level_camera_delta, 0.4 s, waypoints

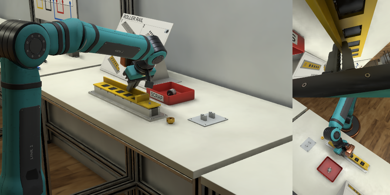R -73 538 1798, -38 76 53, -81 0 -58, 5. Camera 602, -1 31 95, 100 3 0

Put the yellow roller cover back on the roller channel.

R500505500500500500495
